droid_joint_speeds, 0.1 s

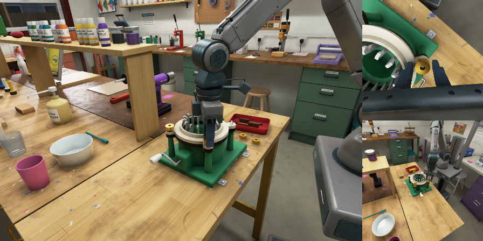R joints 24 28 55 114 -29 53 19, 472 154 1001, 0 0 -100, -47 88 0, 36. Torso joints 532. Camera 316 643 1312, 39 -80 -44, -91 -42 -4

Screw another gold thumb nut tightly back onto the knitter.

[0.25, 0.25, 0.43, -0.01, -0.35, 0.18, -1.80, 0.67, 0.000]
